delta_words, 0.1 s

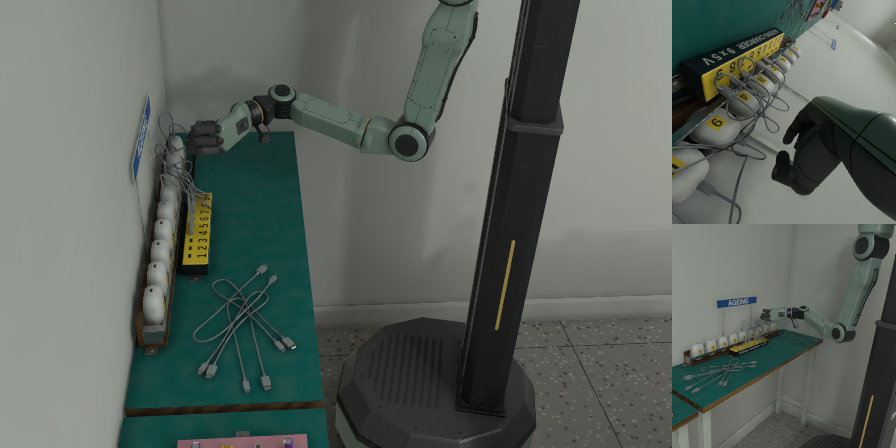R -332 931 1725, -99 13 1, -1 2 -100, 4, tips 22 39 129, 24 74 130, 8 52 89, -13 48 80. Base. Camera 1114, 2 56 83, 100 -4 0

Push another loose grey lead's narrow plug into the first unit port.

R right 3 up 4 near 8 ccw 2 tipright 1 close 1t500500500i500500500m500500500r500500500 B500500500
